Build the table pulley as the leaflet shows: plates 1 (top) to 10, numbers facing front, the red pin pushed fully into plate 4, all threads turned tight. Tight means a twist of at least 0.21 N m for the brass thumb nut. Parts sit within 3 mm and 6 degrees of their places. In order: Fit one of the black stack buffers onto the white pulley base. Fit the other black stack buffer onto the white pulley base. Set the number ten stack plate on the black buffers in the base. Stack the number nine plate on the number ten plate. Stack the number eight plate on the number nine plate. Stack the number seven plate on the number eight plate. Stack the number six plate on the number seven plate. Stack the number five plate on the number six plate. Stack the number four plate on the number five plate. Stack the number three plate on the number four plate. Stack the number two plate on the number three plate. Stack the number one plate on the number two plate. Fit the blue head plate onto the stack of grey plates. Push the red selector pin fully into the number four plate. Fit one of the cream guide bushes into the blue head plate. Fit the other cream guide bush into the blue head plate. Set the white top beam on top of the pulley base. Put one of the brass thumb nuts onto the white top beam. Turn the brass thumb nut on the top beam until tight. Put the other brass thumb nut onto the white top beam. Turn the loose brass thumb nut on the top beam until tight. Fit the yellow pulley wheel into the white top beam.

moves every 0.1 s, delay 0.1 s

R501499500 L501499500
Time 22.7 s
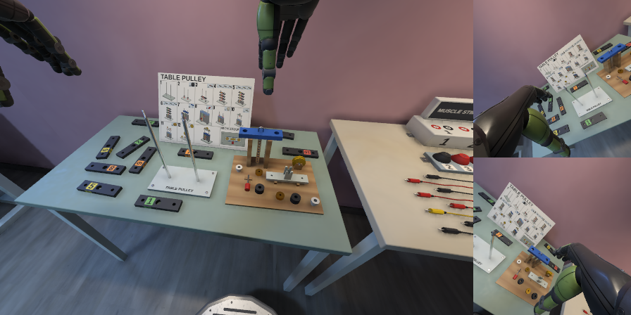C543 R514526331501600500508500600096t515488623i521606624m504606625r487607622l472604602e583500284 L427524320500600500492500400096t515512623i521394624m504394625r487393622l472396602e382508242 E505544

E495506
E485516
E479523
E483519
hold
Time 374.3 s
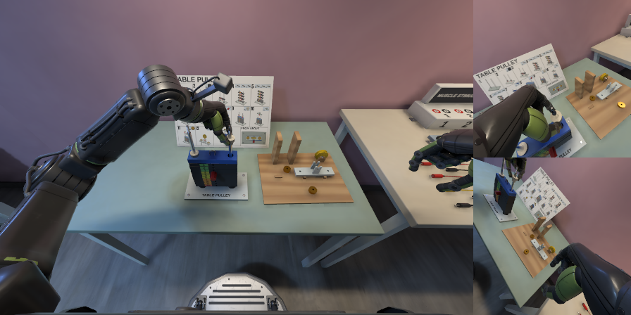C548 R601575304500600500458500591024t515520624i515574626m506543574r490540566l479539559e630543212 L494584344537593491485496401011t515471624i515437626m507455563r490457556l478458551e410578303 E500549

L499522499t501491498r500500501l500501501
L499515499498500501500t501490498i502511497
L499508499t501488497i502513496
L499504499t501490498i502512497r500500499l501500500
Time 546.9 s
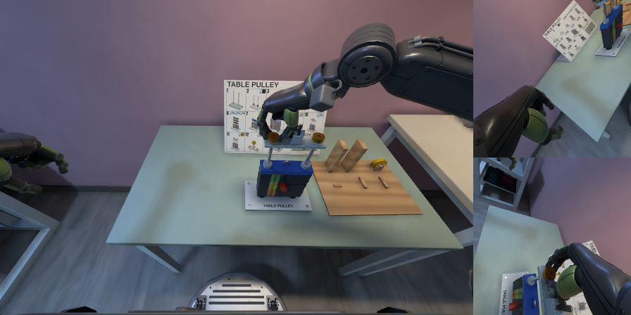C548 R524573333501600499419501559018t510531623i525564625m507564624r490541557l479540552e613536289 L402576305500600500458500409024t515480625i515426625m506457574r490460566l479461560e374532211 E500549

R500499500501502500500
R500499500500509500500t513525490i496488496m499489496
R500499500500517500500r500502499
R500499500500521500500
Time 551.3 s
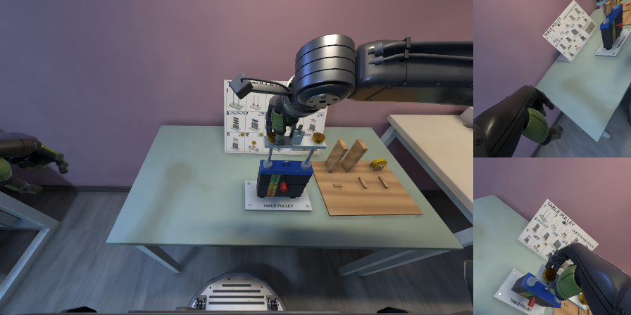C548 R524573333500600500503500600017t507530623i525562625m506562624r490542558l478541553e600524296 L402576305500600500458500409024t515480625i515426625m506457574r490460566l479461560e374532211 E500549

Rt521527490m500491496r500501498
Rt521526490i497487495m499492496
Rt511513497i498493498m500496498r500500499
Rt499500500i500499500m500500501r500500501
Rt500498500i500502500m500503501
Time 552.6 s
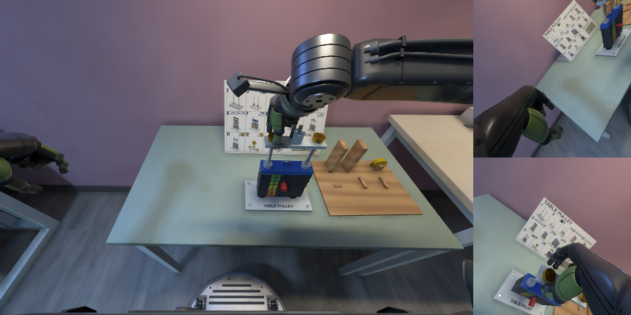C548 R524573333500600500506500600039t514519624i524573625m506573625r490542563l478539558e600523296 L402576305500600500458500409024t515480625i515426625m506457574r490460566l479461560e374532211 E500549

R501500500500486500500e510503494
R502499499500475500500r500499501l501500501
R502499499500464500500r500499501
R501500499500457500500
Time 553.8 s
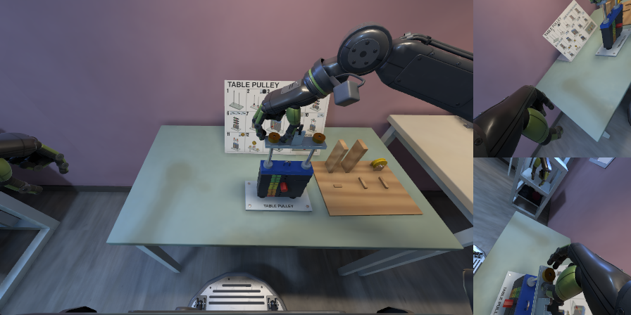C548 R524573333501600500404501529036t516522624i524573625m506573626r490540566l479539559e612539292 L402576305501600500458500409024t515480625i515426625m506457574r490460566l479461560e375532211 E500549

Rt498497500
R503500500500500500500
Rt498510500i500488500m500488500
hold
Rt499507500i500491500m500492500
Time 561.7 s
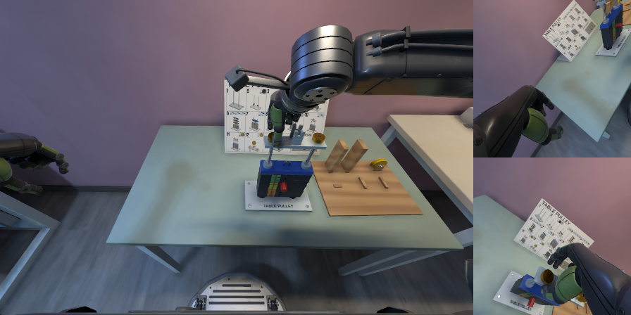C548 R525568333501600500507500600042t515518624i524575625m506575625r490540566l479539559e600520294 L402576305500600500458500409024t515480625i515426625m506457574r490460566l479461560e374532211 E500549

R525469500500484500500l500500501
R533477500500477500500r500500501
R538488499500474500500e540521468
R539497498500473500500e537524467
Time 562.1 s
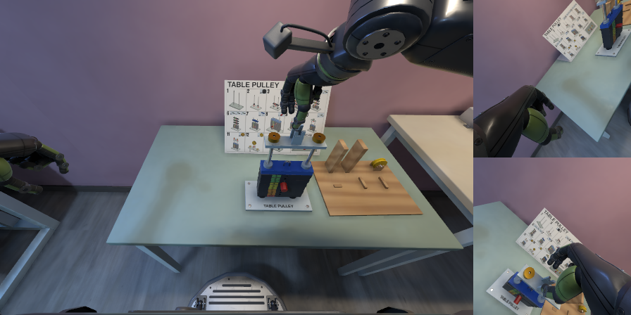C548 R536557333501600500480500598040t515519624i524574625m506574625r490540566l479539560e615525283 L402576305501600500458500409024t515480625i515426625m506457574r490460566l479461560e374532211 E500549

R536503497500474500500
R532508497500477500500
R523514498500483500500
R513518499500490500500
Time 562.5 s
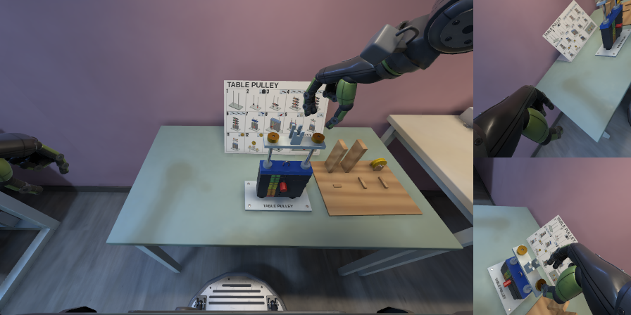C548 R550559332500600500447500585040t515519624i524574625m506574625r490540566l479539560e625535272 L402576305500600500458500409024t515480625i515426625m506457574r490460566l479461560e374532211 E500549

R505516500500496500500
R502511500
R501505500
hold
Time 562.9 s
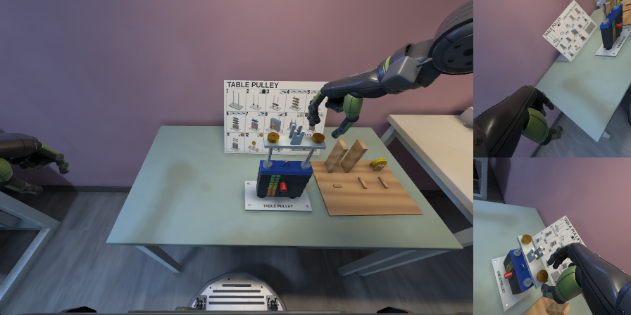C548 R552565332500600500442500582040t515519624i524574625m506574625r490540566l479539560e627538270 L402576305500600500458500409024t515480625i515426625m506457574r490460566l479461560e374532211 E500549

R500500500
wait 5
R500500501
hold
hold
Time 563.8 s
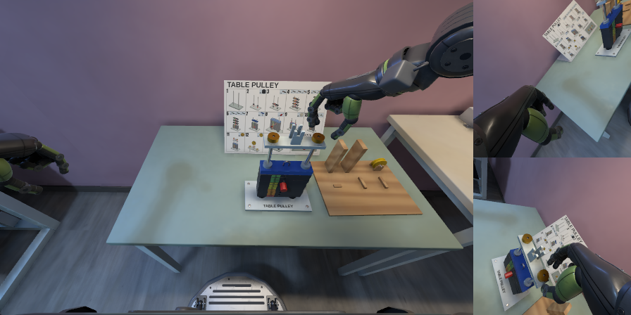C548 R552565332500600500442500582040t515519624i524574625m506574625r490540566l479539560e627538270 L402576305500600500458500409024t515480625i515426625m506457574r490460566l479461560e374532211 E500549

hold
R500503501
R500508501
R499514502
R499516502
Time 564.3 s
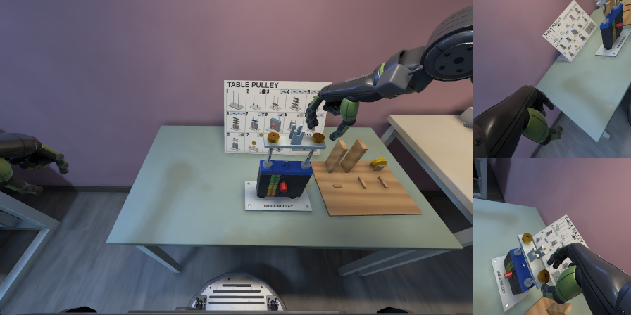C548 R552568332500600500442500582040t515519624i524574625m506574625r490540566l479539560e627539270 L402576305500600500458500409024t515480625i515426625m506457574r490460566l479461560e374532211 E500549

R500513501
R501508500
R501504500
hold
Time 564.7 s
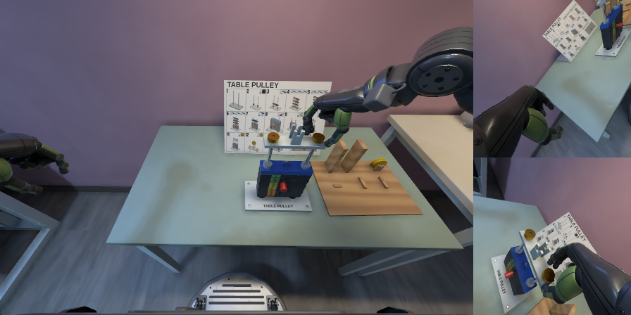C548 R552573333500600500442500582040t515519624i524574625m506574625r490540566l479539560e627541270 L402576305500600500458500409024t515480625i515426625m506457574r490460566l479461560e374532211 E500549

hold
Rt500506500i500494500m500494500
Rt500512500i500488500m500488500
Rt500512500i500488500m500488500
Rt500504499i499497499m500498499
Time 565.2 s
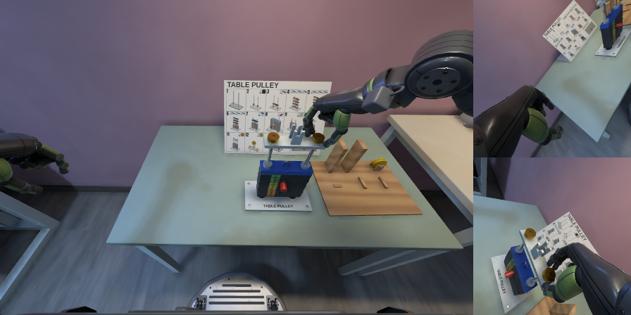C548 R552573333500600500442500582030t515524624i524569626m506569625r490540566l479539560e627541270 L402576305500600500458500409024t515480625i515426625m506457574r490460566l479461560e374532211 E500549

Rt502514496i499496498m500497497r500500497l500500498
Rt503524491i498491496m499492495
R500500501500501500500t503527490i498488496m499490496r500500497l501500497
R500499501500509500500t503528490i498486496m499489496r500500497l501501497
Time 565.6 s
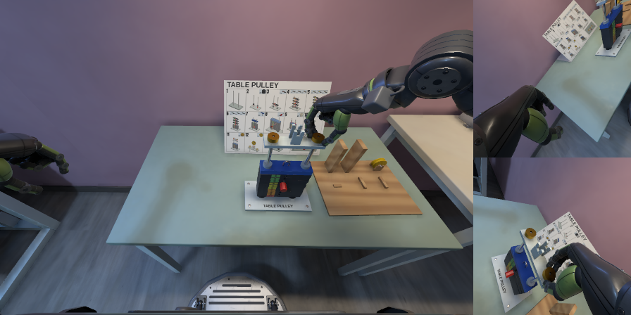C548 R552573332500600500442500582020t514528624i523564625m506563623r490540564l478539558e627541270 L402576305500600500458500409024t515480625i515426625m506457574r490460566l479461560e374532211 E500549

R500499501500518500500r500500497
R500499502501523500500t505526491r500500497l500500498e496492505
R500499502500522500500t508527490r500500497l500500498
R501499502500515500500m500489496l500500498
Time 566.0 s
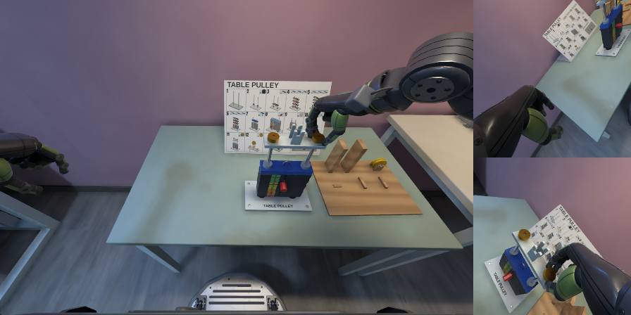C548 R552573332500600500461500592019t510529623i524563625m505563624r490540561l479540555e626539271 L402576305500600500458500409024t515480625i515426625m506457574r490460566l479461560e374532211 E500549

Rt511528490r500501497l500501498
R501499502
Rt512528490m500489495l500501498
R501499502500502500500t513528490r499501498
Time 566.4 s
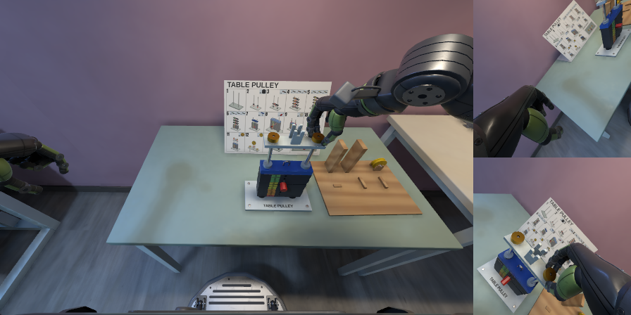C548 R551573332500600500473500596019t509529623i524562625m505562624r490541558l479541553e625538273 L402576305500600500458500409024t515480625i515426625m506457574r490460566l479461560e374532211 E500549

R501500502500508500500
R501500502500516500500
R501500502500520500500r500502499l500501499
R502500502500519500500e491489510
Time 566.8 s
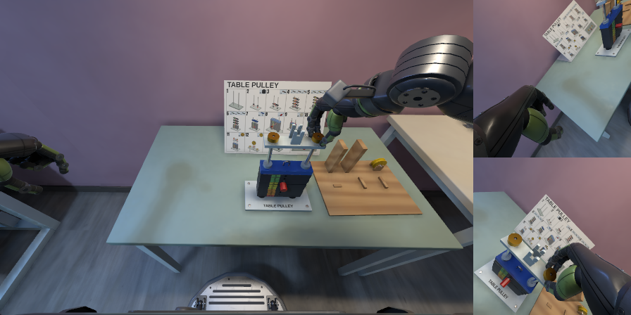C548 R551573332500600500488500599019t511529624i524561625m505563624r490542556l478541551e624536276 L402576305500600500458500409024t515480625i515426625m506457574r490460566l479461560e374532211 E500549

R502499502500513500500
R503499502t514528489i497490496
hold
hold
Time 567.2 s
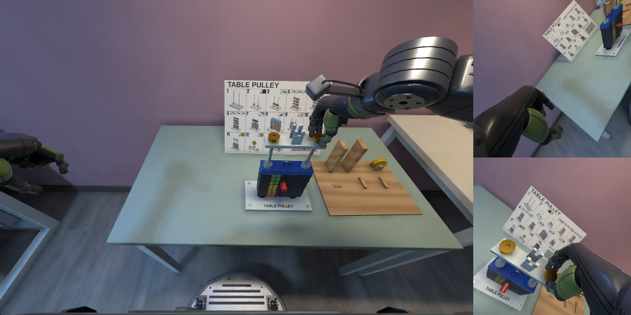C548 R551573332500600500501500600018t510529624i524560624m506563624r490543555l478542550e622534277 L402576305501600500458500409024t515480625i515426625m506457574r490460566l479461560e374532211 E500549

Rt508514496i498495498m500493497
Rt499500500i500499500m500499500
Rt500498500i500502500m500502500
Rt500497500i500504500m500504500
Rt502491500i500511500m500512501r500499502l500499501
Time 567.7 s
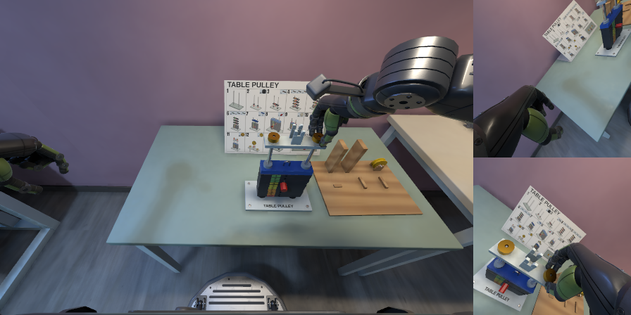C548 R551573333500600500502500600022t509526624i525562625m506563624r490543555l478542550e622534277 L402576305500600500458500409024t515480625i515426625m506457574r490460566l479461560e374532211 E500549

Rt504490500i500513500m500509501r500496504l501497503
Rt504493501i499509501m500507501r500499505l500498504
Rt503498500r500499503l501498506
Rt502501500m501501500r500500506
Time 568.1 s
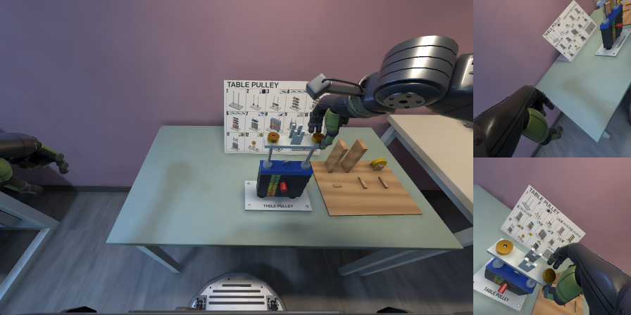C548 R552573333500600500503500600043t513516624i524575625m506574625r490541560l478540554e622534277 L402576305500600500458500409024t515480625i515426625m506457574r490460566l479461560e374532211 E500549

Rl501500504
Rt501501500r500499505l500500502
Rr500500502l500500502
hold
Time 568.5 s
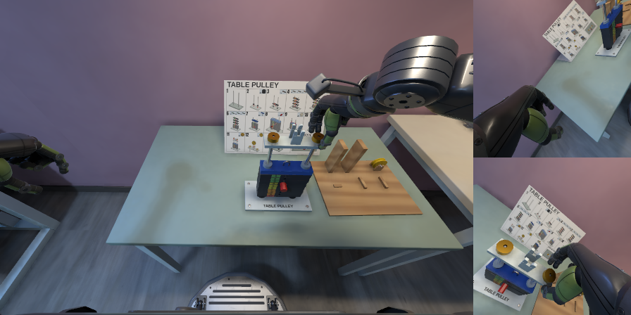C548 R552573333500600500503500600042t515518624i524575626m507575625r490540565l479539558e622534277 L402576305500600500458500409024t515480625i515426625m506457574r490460566l479461560e374532211 E500549

hold
R501491500
R503482501i500499500
R512479504t501506499i500496499m500497499l501500499
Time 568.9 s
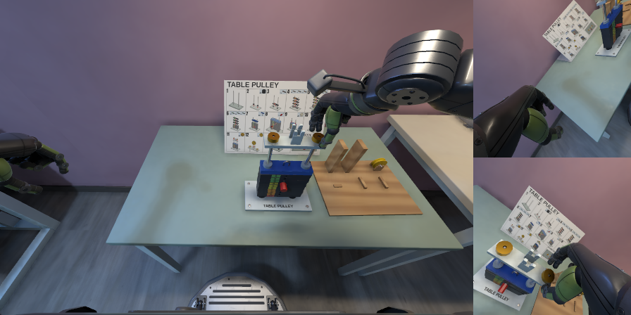C548 R552569333500600500503500600042t515518624i524575626m507575625r490540566l478539560e622533277 L402576305500600500458500409024t515480625i515426625m506457574r490460566l479461560e374532211 E500549

R524483509500499501500t500503500i500497500m500498500l501500500
R540499515t501508499i500495499m500496499r500500499l500500499
R552516520501498502500t500499500i500501500m500501500r500500501l500500501
R558526523t500506499i500497499m500497499r500500499l500500499
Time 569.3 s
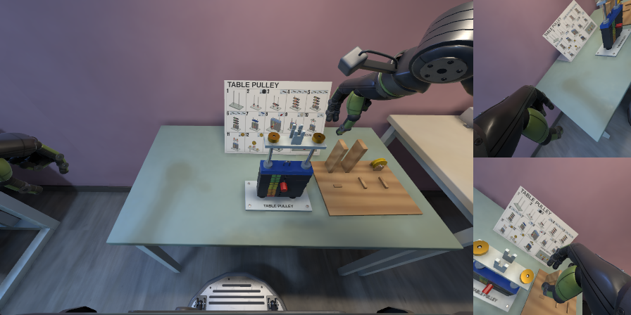C548 R564567338499600500501500600033t516524624i524571625m507572624r490540565l479539559e626535272 L402576305501600500458500409024t515480625i515426625m506457574r490460566l479461560e374532211 E500549

R559528523501499501500t499497501i500502501m500501501r500500501l500500501
R558528523501499501500
R558528523501498501500
R557528522501498501500
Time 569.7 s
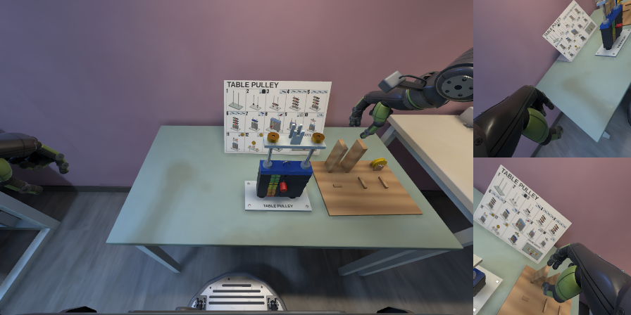C548 R589579348496600501499499600035t515522624i524572626m507572625r490540566l478539560e632545260 L401576305500600500458500409024t515480625i515426625m506457574r490460566l479461560e374532211 E500549

R557529521501499501500e502505492
R556532519501499501500
R555534517502499501500
R554538515501500501500
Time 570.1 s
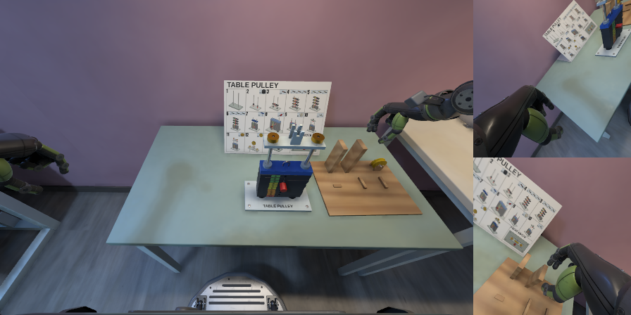C548 R617595357494600502496498600036t515521624i524573626m507573625r490540566l478539560e633549257 L401576305500600500458500409024t515480625i515426625m506457574r490460566l479461560e374532211 E500549

R553538514501500501500
R551539514501500501500
R547538513501500501500
R536536510
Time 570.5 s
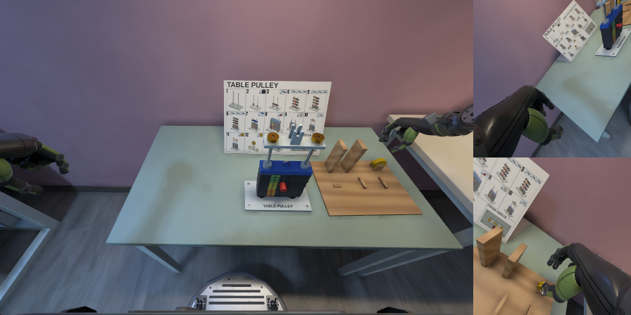C548 R639613363491600502497497600036t515521624i524573626m507573625r490540566l478539560e630554265 L401576305500600500458500409024t515480625i515426625m506457574r490460566l479461560e374532211 E500549

R522532506
R510524503
R502514501
R499505500
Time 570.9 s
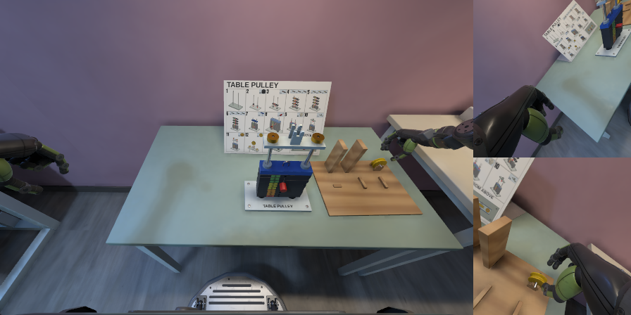C548 R645624364491600503496497600036t515521624i524573626m507573625r490540566l478539560e627560270 L401576305500600500458500409024t515480625i515426625m506457574r490460566l479461560e374532211 E500549

hold
R499499500
hold
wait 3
R498498500
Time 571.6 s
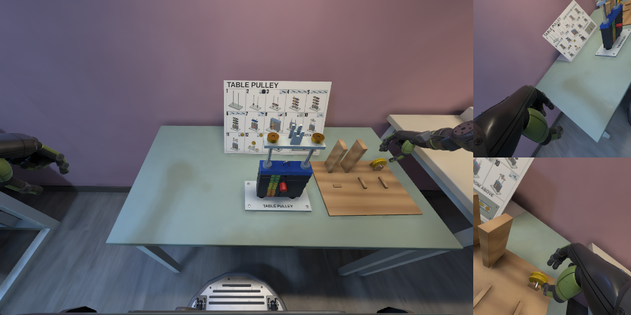C548 R645624364492600503496497600036t515521624i524573626m507573625r490540566l478539560e627560270 L401576305500600500458500409024t515480625i515426625m506457574r490460566l479461560e374532211 E500549

hold
hold
hold
R499503499e500498500
R498508498e500499500
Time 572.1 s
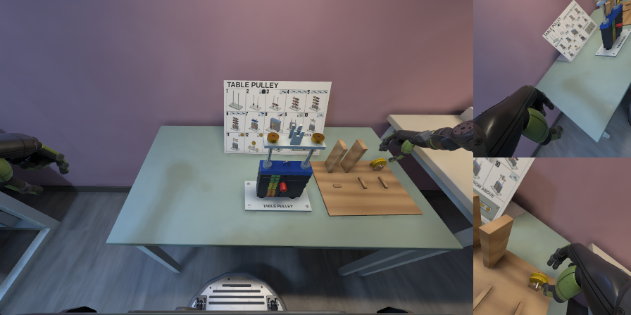C548 R644624364491600503496497600036t515521624i524573626m507573625r490540566l478539560e627560270 L401576305500600500458500409024t515480625i515426625m506457574r490460566l479461560e374532211 E500549

R498512498
R498514499t500505500i500493500m500495500
R499513499500501500500
R500508500t500505500i500493500m500495500
